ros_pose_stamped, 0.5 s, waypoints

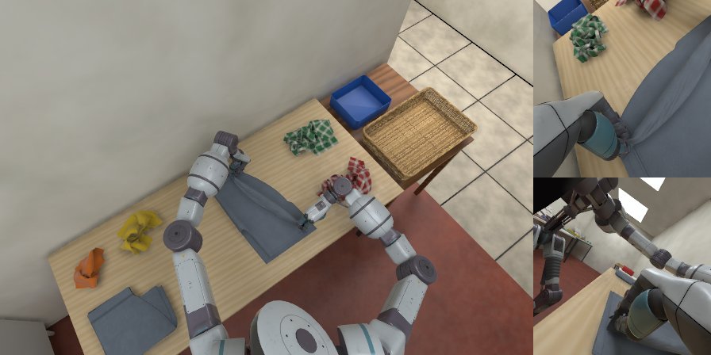R 617 -111 50, -26 45 -85, -43 73 52, 0, tips 20 45 153, 30 62 155, 6 61 153. L 923 192 52, -24 43 -87, -44 75 49, 0, tips 22 -43 155, 30 -64 155, 3 -60 153. Base. Camera 183 36 1500, 43 0 -90, -8 -100 -4
right_pose: {position: {x: 0.6165, y: -0.1114, z: 0.0500}, orientation: {x: 0.253, y: -0.929, z: -0.263, w: 0.069}}
right_gripper: {position: 0.0000}
right_thumb: {thumb_x: 0.0202, thumb_y: 0.0448, thumb_z: 0.1526}
right_index: {index_x: 0.0303, index_y: 0.0623, index_z: 0.1548}
right_middle: {middle_x: 0.0063, middle_y: 0.0610, middle_z: 0.1528}
left_pose: {position: {x: 0.9230, y: 0.1923, z: 0.0522}, orientation: {x: 0.251, y: -0.934, z: -0.247, w: 0.063}}
left_gripper: {position: 0.0000}
left_thumb: {thumb_x: 0.0225, thumb_y: -0.0430, thumb_z: 0.1547}
left_index: {index_x: 0.0301, index_y: -0.0635, index_z: 0.1552}
left_middle: {middle_x: 0.0035, middle_y: -0.0601, middle_z: 0.1534}
base: {forward: 0.0000, left: 0.0000, turn_left: 0.000}

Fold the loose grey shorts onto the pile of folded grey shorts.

right_pose: {position: {x: 0.6166, y: -0.1117, z: 0.0444}, orientation: {x: 0.252, y: -0.929, z: -0.263, w: 0.070}}
right_thumb: {thumb_x: 0.0254, thumb_y: 0.0795, thumb_z: 0.1370}
right_index: {index_x: 0.0285, index_y: 0.0378, index_z: 0.1425}
right_middle: {middle_x: 0.0069, middle_y: 0.0529, middle_z: 0.1484}
left_pose: {position: {x: 0.9230, y: 0.1927, z: 0.0488}, orientation: {x: 0.252, y: -0.933, z: -0.250, w: 0.061}}
left_thumb: {thumb_x: 0.0260, thumb_y: -0.0851, thumb_z: 0.1364}
left_index: {index_x: 0.0282, index_y: -0.0375, index_z: 0.1421}
left_middle: {middle_x: 0.0065, middle_y: -0.0508, middle_z: 0.1475}
base: {forward: -0.0001, left: 0.0000, turn_left: 0.000}
